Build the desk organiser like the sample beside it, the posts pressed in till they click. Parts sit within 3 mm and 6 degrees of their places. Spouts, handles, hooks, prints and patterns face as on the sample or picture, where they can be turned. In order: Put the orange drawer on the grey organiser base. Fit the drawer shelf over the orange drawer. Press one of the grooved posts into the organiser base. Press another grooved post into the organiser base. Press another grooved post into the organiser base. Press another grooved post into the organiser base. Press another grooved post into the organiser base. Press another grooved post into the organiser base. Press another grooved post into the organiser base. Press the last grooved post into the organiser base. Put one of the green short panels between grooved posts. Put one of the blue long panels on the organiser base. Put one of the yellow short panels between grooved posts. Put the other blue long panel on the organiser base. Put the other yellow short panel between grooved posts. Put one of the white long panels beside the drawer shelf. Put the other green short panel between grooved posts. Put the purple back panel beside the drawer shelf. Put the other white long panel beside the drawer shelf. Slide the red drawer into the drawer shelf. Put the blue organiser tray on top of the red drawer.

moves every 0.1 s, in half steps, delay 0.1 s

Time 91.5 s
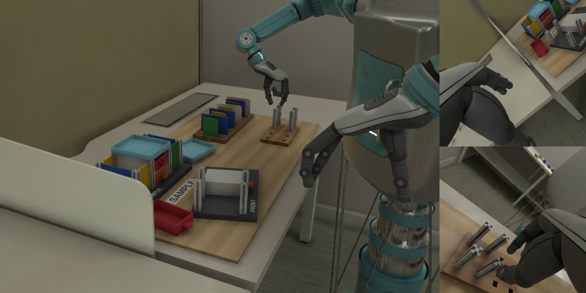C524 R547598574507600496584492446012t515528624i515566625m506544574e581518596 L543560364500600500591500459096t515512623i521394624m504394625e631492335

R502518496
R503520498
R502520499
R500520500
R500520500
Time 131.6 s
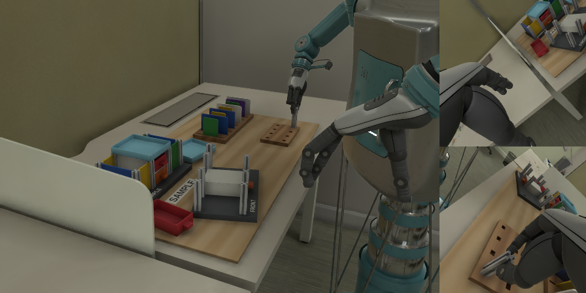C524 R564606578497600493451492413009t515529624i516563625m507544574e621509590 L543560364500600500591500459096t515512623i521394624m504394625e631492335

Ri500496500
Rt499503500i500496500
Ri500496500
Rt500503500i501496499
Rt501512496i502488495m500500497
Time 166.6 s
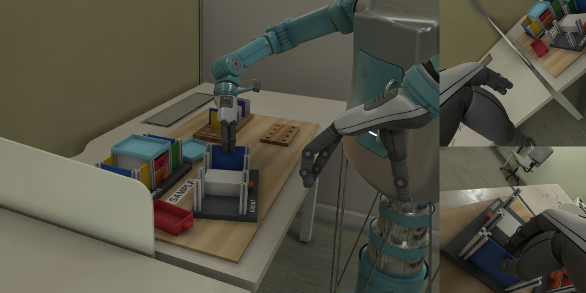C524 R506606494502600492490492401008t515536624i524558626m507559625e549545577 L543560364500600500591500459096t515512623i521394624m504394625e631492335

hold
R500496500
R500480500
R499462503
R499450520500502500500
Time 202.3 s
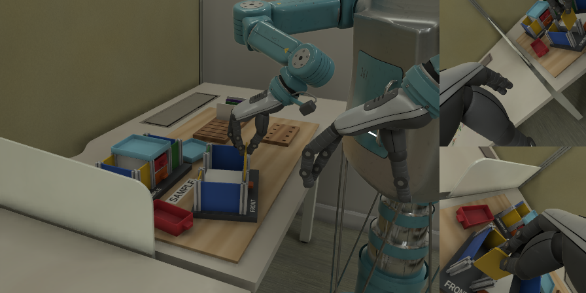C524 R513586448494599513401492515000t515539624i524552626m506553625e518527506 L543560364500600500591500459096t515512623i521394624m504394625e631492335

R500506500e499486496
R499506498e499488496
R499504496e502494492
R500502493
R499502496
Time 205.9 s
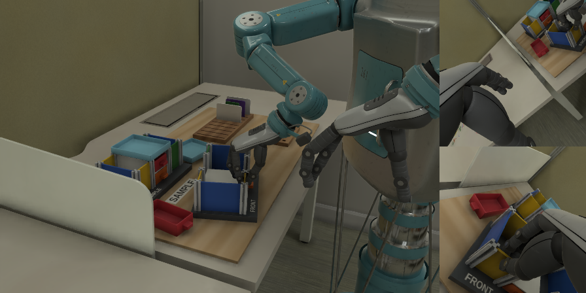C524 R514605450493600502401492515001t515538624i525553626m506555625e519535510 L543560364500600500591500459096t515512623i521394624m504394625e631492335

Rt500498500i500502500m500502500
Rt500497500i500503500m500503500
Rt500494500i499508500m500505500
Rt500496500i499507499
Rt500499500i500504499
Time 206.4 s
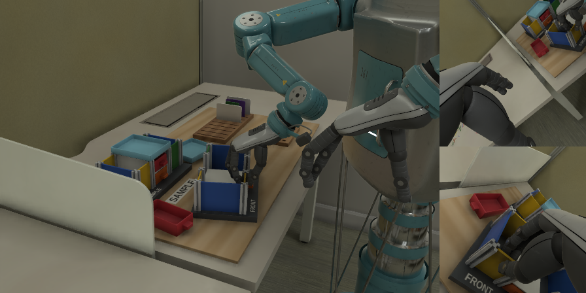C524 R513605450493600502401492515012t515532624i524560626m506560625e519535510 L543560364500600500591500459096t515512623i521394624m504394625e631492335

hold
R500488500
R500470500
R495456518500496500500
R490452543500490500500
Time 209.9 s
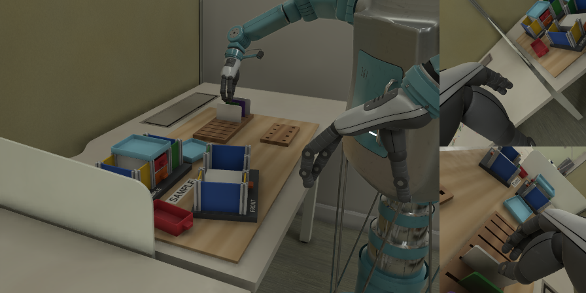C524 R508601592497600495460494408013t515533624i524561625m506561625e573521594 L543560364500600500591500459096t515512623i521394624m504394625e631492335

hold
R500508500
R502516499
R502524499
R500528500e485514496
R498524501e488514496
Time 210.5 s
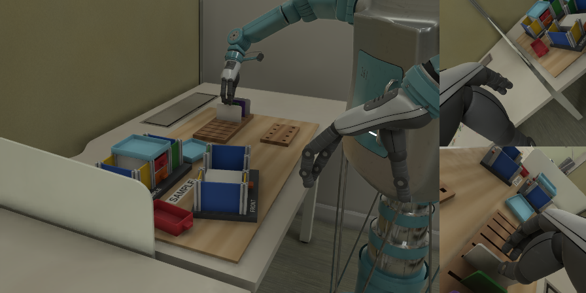C524 R509604592498600495460494409013t515533624i524561625m506561625e571522594 L543560364500600500591500459096t515512623i521394624m504394625e631492335

R500518500
R500508500500500500500
hold
hold
Rt500504500i500498500m500498500
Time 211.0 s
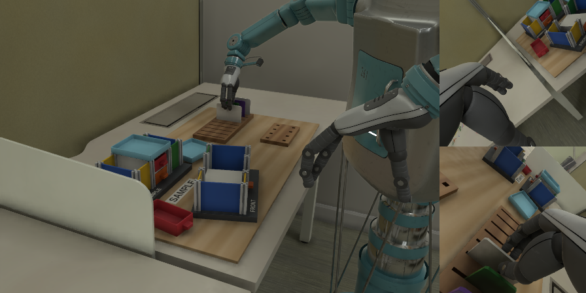C524 R508608592498600495460495408013t515533624i524561625m506561625e569524593 L543560364500600500591500459096t515512623i521394624m504394625e631492335

Rt500506500i500496500m500496500
hold
Rt500505500i500495500m500496500
Rt500505500i500495500m500496500
Rm500496500
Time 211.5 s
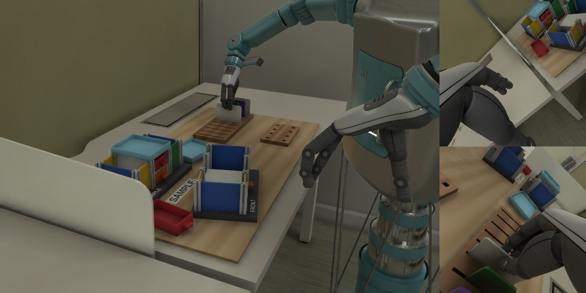C524 R508608592498600495460495408002t515539625i524556625m506556625e569524593 L543560364500600500591500459096t515512623i521394624m504394625e631492335

Rt501504498i499499499m500499499
R500502500t501511496i498497498m500497498
Rt502517493i498494497m499494496
Rt502517493i498492497m499493496
hold
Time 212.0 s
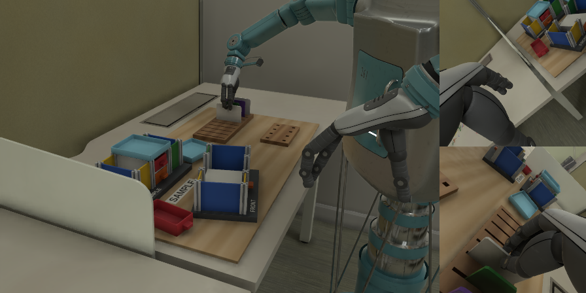C524 R508608592498600495460495408000t515541624i524555625m506555625e569524593 L543560364500600500591500459096t515512623i521394624m504394625e631492335

hold
R500478500
R499456498
R499434488500498500500
R499422477
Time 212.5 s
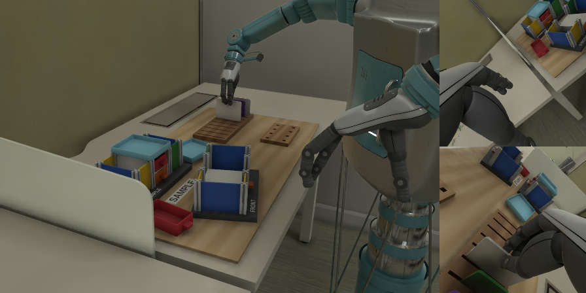C524 R508602592498600495460495408000t515542624i524555625m506555624e572523594 L543560364500600500591500459096t515512623i521394624m504394625e631492335

R499416455500496500500
R497420432500496500500
R498434412501494502500
R498450400499492503500
R496464394498492501500
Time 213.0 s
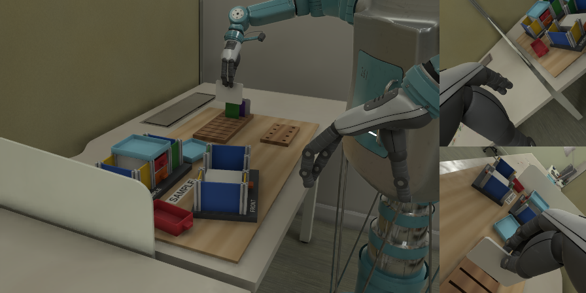C524 R508582572497600496465495406000t515542624i524555625m506555624e583519596 L543560364500600500591500459096t515512623i521394624m504394625e631492335

R496474391498492501500
R497482389498492501500
R497486389498492501500
R497492389498492501500
R497496389500492500500
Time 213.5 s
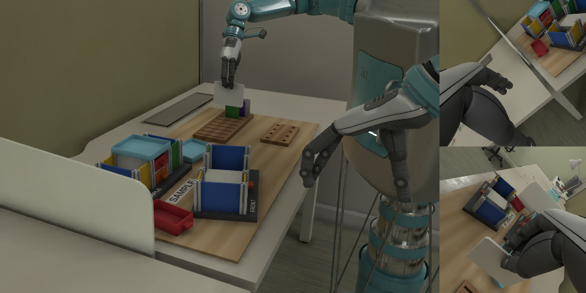C524 R507577546496600496471495404000t515542624i524555625m506555624e579519596 L543560364500600500591500459096t515512623i521394624m504394625e631492335

R496498387500492500500
R496500387499490503500t501515494e434494482
R496502387499490503500
R495500390499492503500
R497504389498492501500
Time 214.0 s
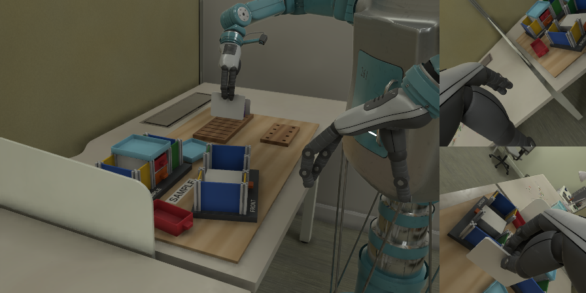C524 R506577514495600496480495402000t514542624i524555625m506555624e559518589 L543560364500600500591500459096t515512623i521394624m504394625e631492335

R497504389498492501500
R497508389498492501500e415490442
R496510391499492503500e419488437
R496514406499494503500
R498520426498494501500
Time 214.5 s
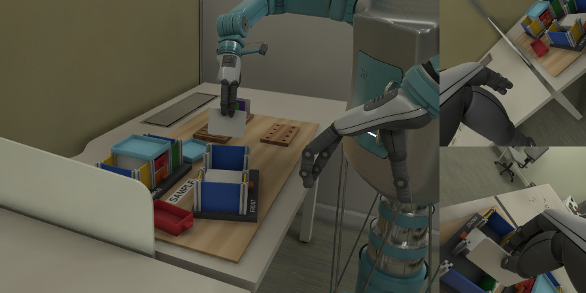C524 R505579485495600496487495401000t514542624i524555625m506555624e538516574 L543560364500600500591500459096t515512623i521394624m504394625e631492335

R500526457
R499526481
R499516496
hold
R500500500
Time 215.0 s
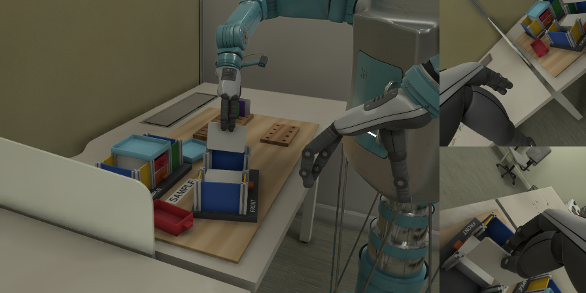C524 R504584479495600495488494401000t514542624i524555625m506555624e534519570 L543560364500600500591500459096t515512623i521394624m504394625e631492335

hold
R501502502
R502504503498500501500
R502508503496498501500
R502510503
R499510503
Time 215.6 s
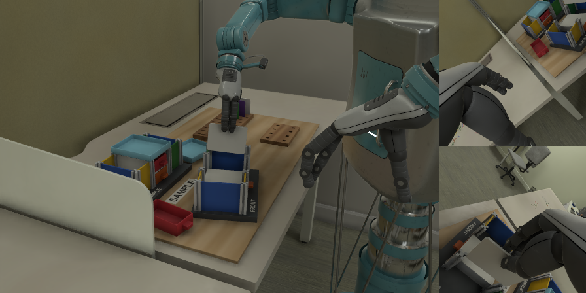C524 R505585480494600493489492401000t514542624i524555625m506555624e535519570 L543560364500600500591500459096t515512623i521394624m504394625e631492335

R500508500
R500508500
R504506499
R507504500
R507502500
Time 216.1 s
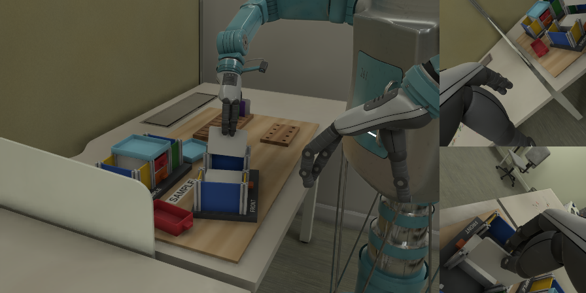C524 R506587480494600493489492401000t514542624i524555625m506555624e535521571 L543560364500600500591500459096t515512623i521394624m504394625e631492335

R503504501
R500508500501500497500
R497510499499500496500
R497508499
R497504499
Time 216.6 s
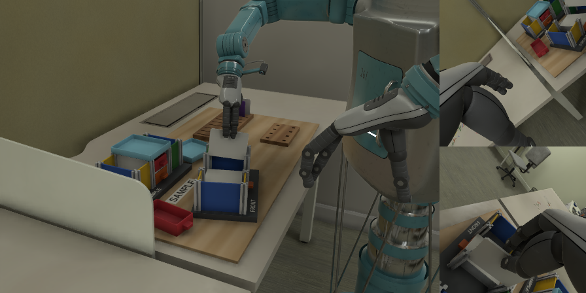C524 R506589480496600493489492401000t514542624i524555625m506555624e535522570 L543560364500600500591500459096t515512623i521394624m504394625e631492335

hold
hold
R496508501499500496500
R493518500499500491500
R493528500499500491500
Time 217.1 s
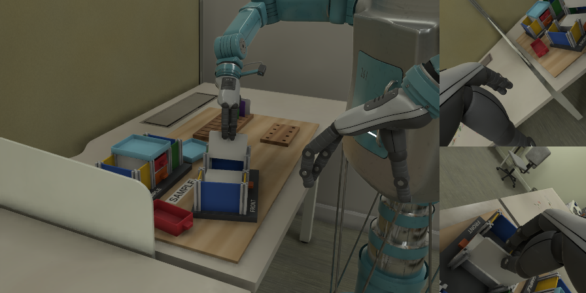C524 R505591480499600492489492401000t514542624i524555625m506555624e534523569 L543560364500600500591500459096t515512623i521394624m504394625e631492335

R496534501
R498540501e496516491
R500544500e496516491
R500542500e496518491
R500538500e498518494
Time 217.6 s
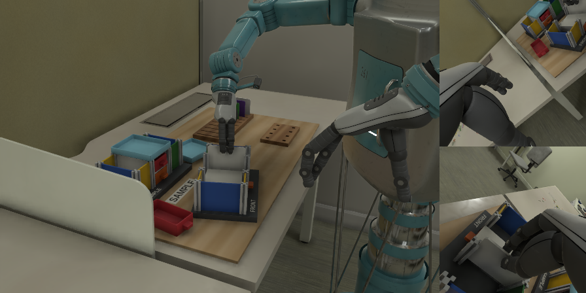C524 R504601480501600492489492401000t514542624i524555625m506555624e533527567 L543560364500600500591500459096t515512623i521394624m504394625e631491335

R500526500t501514495e498512494
R501518502
hold
hold
R500502500
hold
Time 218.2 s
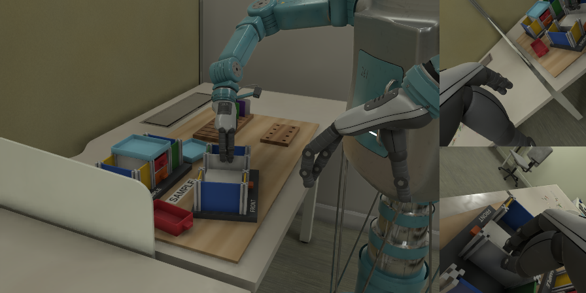C524 R504605480501600492489492401000t514541624i524555625m506555624e533530566 L543560364500600500591500459096t515512623i521394624m504394625e631491335

Rt500511496i499494498m500495498
Rt500504499i500498499m500498499
Rt500499500i500501500m500501500
Rt500499500i500501500m500501500
Rt500498500i500502500m500502500
Rt500498500i500503500m500503500
Rt500496500i500504500m500504500
Rt500495500
Rm500501500
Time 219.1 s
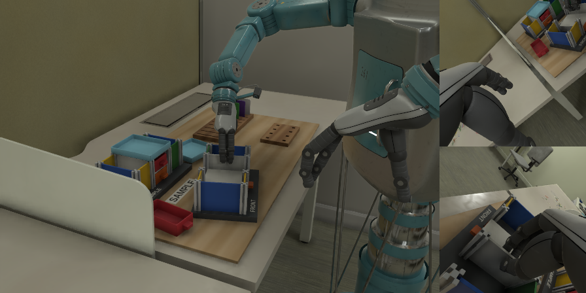C524 R504606480501600492489492401008t514537624i524560625m506560625e533530566 L543560364500600500591500459096t515512623i521394624m504394625e631491335

Rt501497500
R500496500m500500501
R500480500
R499462506
R501450526500502500500
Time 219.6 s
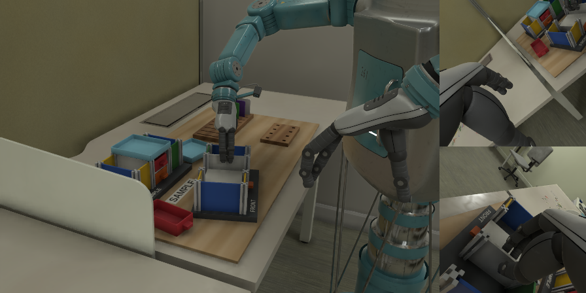C524 R504603480501600492489492401012t515533624i524561625m506561625e533528567 L543560364500600500591500459096t515512623i521394624m504394625e631491335

R504452553501504502500
R506462580501506504500
R508476601501506504500
R508484608501506504500e577482564
R508490608502508503500
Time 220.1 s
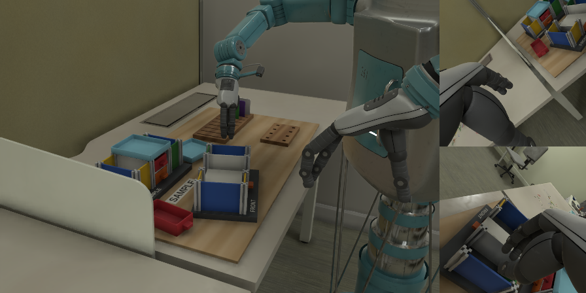C524 R505594496498600492485492401012t515533624i524561625m506561626e545524580 L543560364500600500591500459096t515512623i521394624m504394625e631491335

R506492609502508503500
R508496611502508503500
R508498611503508505500
R506498609503508505500
R506500609502508503500
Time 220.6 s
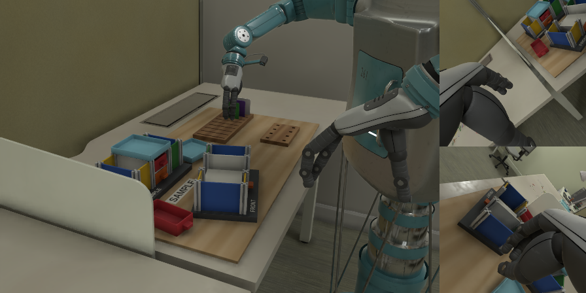C524 R507592525493600494478493403012t515533624i524561625m506561626e566522592 L543560364500600500591500459096t515512623i521394624m504394625e631492335

R506500609502508503500
R508502611503508505500
R506502609503508505500
R508504608503508505500
R508506608502508503500
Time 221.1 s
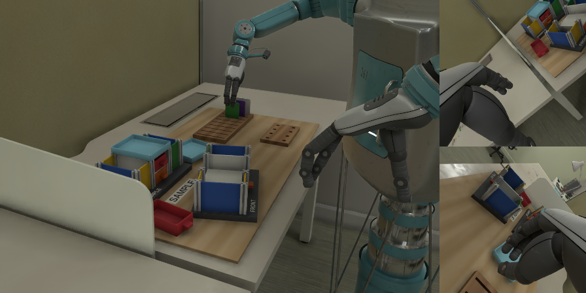C524 R509592554489599497472493404012t515533624i524561625m506561626e582520596 L543560364500600500591500459096t515512623i521394624m504394625e631492335

R508508611502508503500
R506510609503508505500
R508514608503508505500
R507520604503508505500
R506524590502506503500
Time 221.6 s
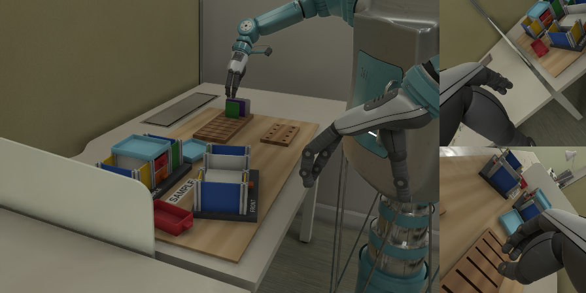C524 R511594583484599499465494407012t515533624i524561625m506561626e587519596 L543560364500600500591500459096t515512623i521394624m504394625e631492335

R504528570504504502500
R501528545503504501500
R501526523
R501516509
hold
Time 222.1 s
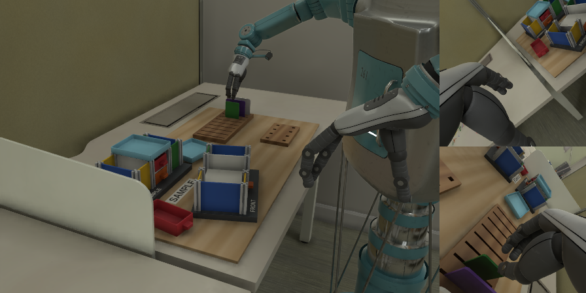C524 R512601599482598501461494408012t515533624i524561625m506561626e582521596 L543560364500600500591500459096t515512623i521394624m504394625e631492335

hold
hold
R498510501501500502500
R498518501
R500526500501500502500
R499528498
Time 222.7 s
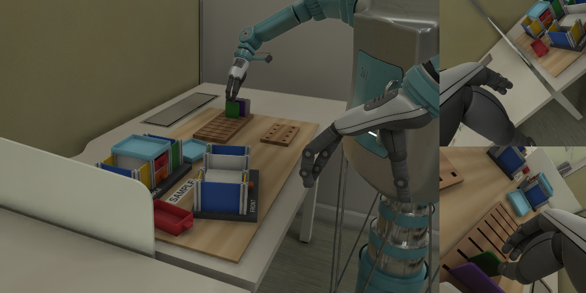C524 R512603599482598502461494408012t515533624i524561625m506561626e581521596 L543560364500600500591500459096t515512623i521394624m504394625e631492335

R500526500
R501520502
R500510500
hold
hold
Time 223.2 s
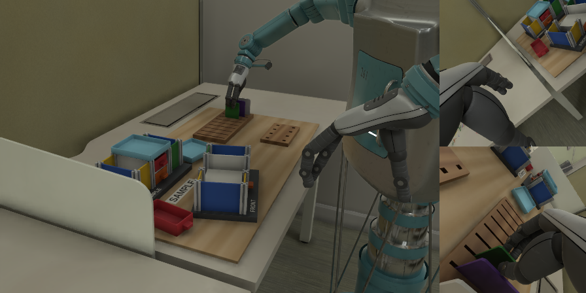C524 R512609599481598502461494408012t515533624i524561625m506561626e578523595 L543560364500600500591500459096t515512623i521394624m504394625e631492335

Rt500503500i500498500m500497500
Rt500505500i500496500m500494500
Rt500505500i500495500
Rt500505500i500495500m500494500
Rt500504500i500495500m500494500
Rt500499500i500495500m500499499
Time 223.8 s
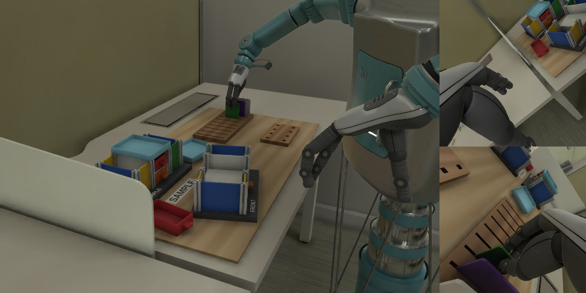C524 R512609599481598502461494408003t515538625i524556625m506555626e578523595 L543560364500600500591500459096t515512623i521394624m504394625e631492335

Rt500504498i499499499m500498498
Rt501511496i499497498m499495497
Rt502518494i498496498m499492497
Rt502518493i498493497m499492496
Rt502517494
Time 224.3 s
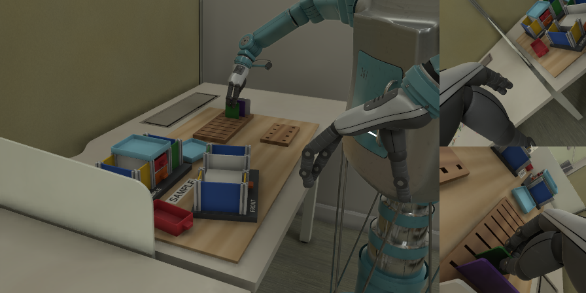C524 R512609599481598502461494408000t515539624i524554625m506553625e578523595 L543560364500600500591500459096t515512623i521394624m504394625e631492335

Rt502516494m500491495
hold
hold
R500480500
R499458498
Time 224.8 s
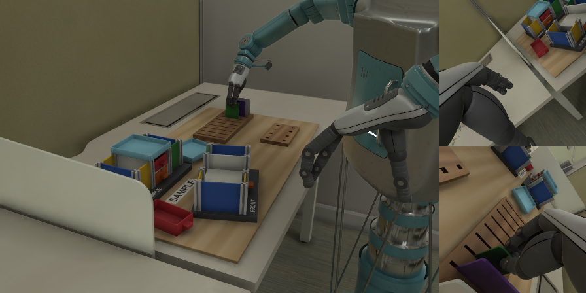C524 R512608599481598502461495408000t515540624i523554625m508553625e578523595 L543560364500600500591500459096t515512623i521394624m504394625e631492335

R494438492500502500500
R488426482500506500500
R474422465500512500500
R461426447500516500500
R453436430501520502500
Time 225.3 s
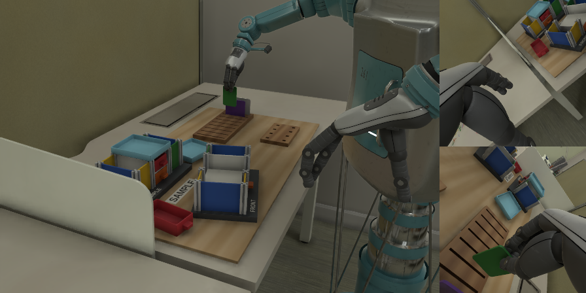C524 R508591594481598504456495410000t515540624i523554625m508553625e586519596 L543560364500600500591500459096t515512623i521394624m504394625e631492335

R452448422501524502500
R453460413499528503500
R454468408499530503500
R459476404498530501500
R466482400500532500500
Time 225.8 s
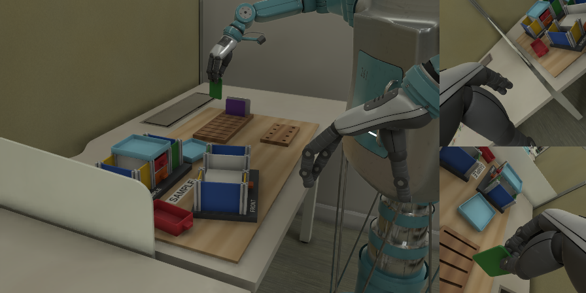C524 R494579570482598510434495425000t515540624i523554625m508553625e586517596 L543560364500600500591500459096t515512623i521394624m504394625e631492335

R474486397501532502500
R480490395501534502500
R486494394501534502500
R493496394501536502500
R501498395499536503500e424518477
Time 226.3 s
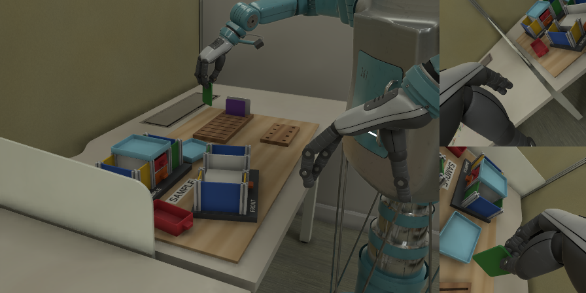C524 R490576545484597516417496444000t515540624i523554625m508553625e576519595 L543560364500600500591500459096t515512623i521394624m504394625e631492335

R509500395501536504500e413518467
R519500396502536503500
R528502399501534502500
R535502402501534502500
R543504403503534501500e392530412
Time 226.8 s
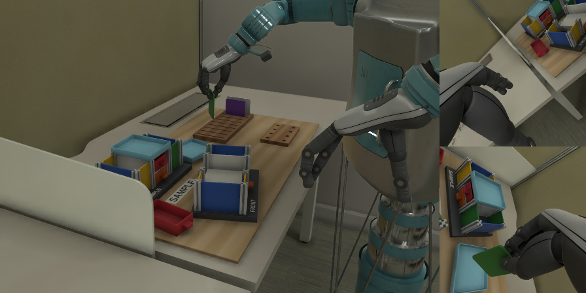C524 R495576518488597521404494473000t515540624i523554625m508553625e552525585 L543560364500600500591500459096t515512623i521394624m504394625e631492335

R550506406502532499500
R555508410502530499500
R560512414502530499500e419516374
R562516417502528499500e422470364
R554518430503524501500e436442374
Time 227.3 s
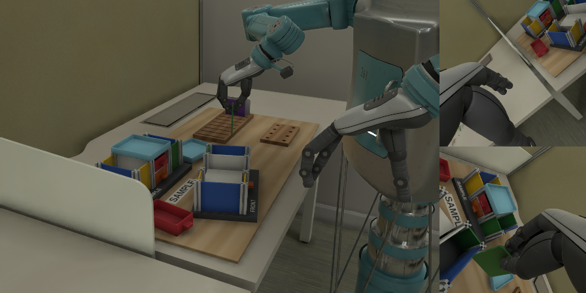C524 R509579494495597525400494500000t515540624i523554625m508553625e527533557 L543560364500600500591500459096t515512623i521394624m504394625e631492335

R543522449503518501500t501516494i499494498m498491496e460448394
R527524472500512500500e481472436
R513524487e493492468
R504516495e499502488
Re501500497
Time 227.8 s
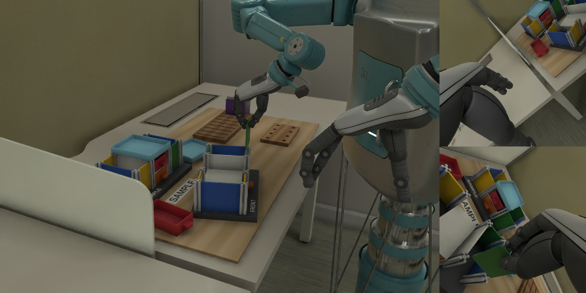C524 R517585484497596527401494512000t515540624i524554625m507553625e518524535 L543560364500600500591500459096t515512623i521394624m504394625e631492335

hold
hold
R500502500502496499500
R500504500503492498500e498488501
R502504499503488498500e497476499
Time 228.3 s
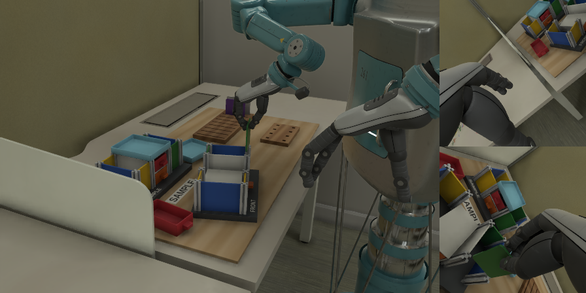C524 R517585484497596527401494510000t515540624i524554625m507553625e518524534 L543560364500600500591500459096t515512623i521394624m504394625e631492335

R503504501503486498500
R503506501502488499500e499478498
hold
R499502498500498500500e498482494
R500506500e499484491
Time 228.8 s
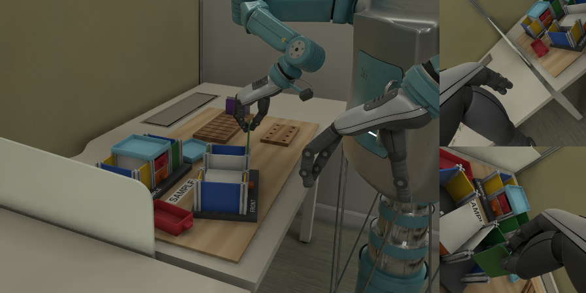C524 R518586484496596529400495501000t515540624i524554625m507553625e517519534 L543560364500600500591500459096t515512623i521394624m504394625e631492335

R498506501e499484491
R500506500e498486494
R501504497e499488488
R500504493e499486484
R498504494e499490488
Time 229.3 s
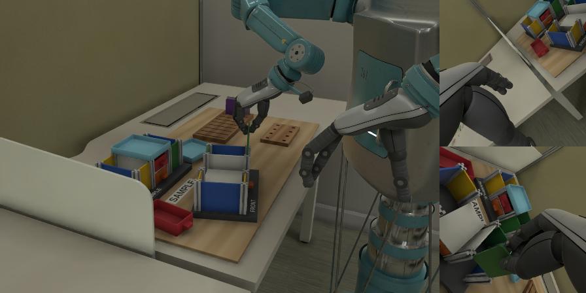C524 R518588484496596529400495501000t515540624i524554625m507553625e517515531 L543560364500600500591500459096t515512623i521394624m504394625e631492335

R499504496
R500506500497500499500
R501508504496500501500
R501508504494500502500
hold
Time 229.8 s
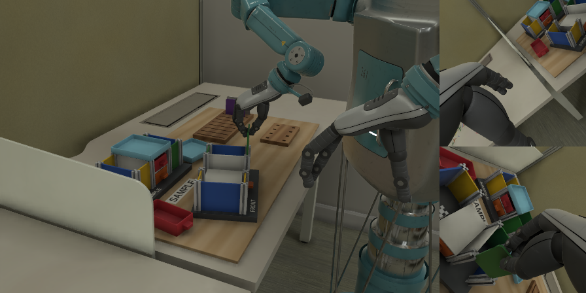C524 R517589483496596527400495501000t515540624i524554625m507553625e517514531 L543560364500600500591500459096t515512623i521394624m504394625e631491335

R501502502t500516494m499492496
hold
hold
R499508506493500500500
R500518510488500501500
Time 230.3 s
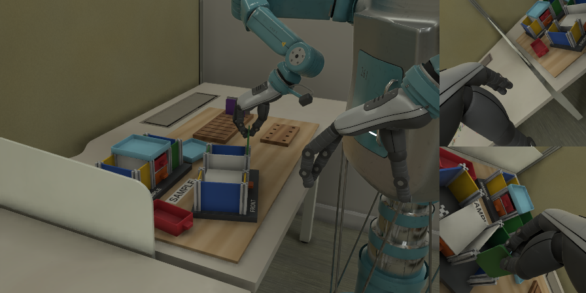C524 R518590484495597524400495501000t515540624i524554625m507553625e517515533 L543560364500600500591500459096t515512623i521394624m504394625e631491335

R502528511488500501500
R502532506493500500500
R501540502
R500544500498500501500e499526491
R500544500e498524487
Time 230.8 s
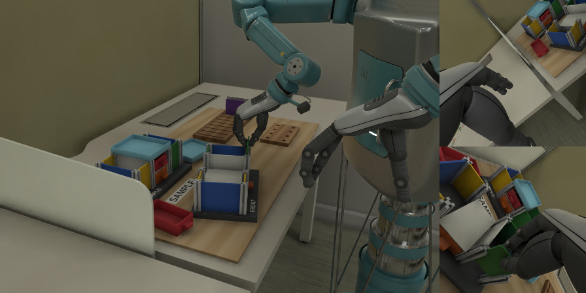C524 R518600485495598518400494502000t515540624i524554625m507553625e518522535 L543560364500600500591500459096t515512623i521394624m504394625e631492335

R500536500
R500526500
R500516500
R500508500
hold
